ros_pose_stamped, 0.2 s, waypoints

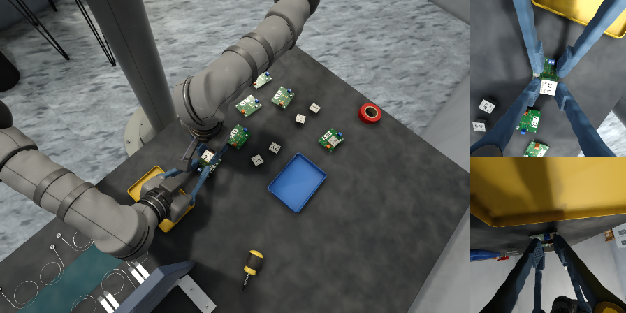R 546 6 32, -39 72 -57, -88 -48 1, 20. L 522 46 40, 0 1 -100, -88 -48 0, 24. Camera 754 -39 662, -29 21 -93, 46 88 6
right_pose: {position: {x: 0.5458, y: 0.0065, z: 0.0322}, orientation: {x: -0.762, y: 0.454, z: 0.398, w: 0.234}}
right_gripper: {position: 0.0196}
left_pose: {position: {x: 0.5216, y: 0.0458, z: 0.0404}, orientation: {x: -0.860, y: 0.511, z: 0.002, w: 0.002}}
left_gripper: {position: 0.0238}

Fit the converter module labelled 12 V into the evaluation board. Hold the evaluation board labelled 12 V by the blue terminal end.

right_pose: {position: {x: 0.5455, y: 0.0060, z: 0.0290}, orientation: {x: -0.762, y: 0.455, z: 0.397, w: 0.234}}
left_pose: {position: {x: 0.5222, y: 0.0453, z: 0.0384}, orientation: {x: -0.860, y: 0.511, z: 0.001, w: 0.003}}
left_gripper: {position: 0.0142}
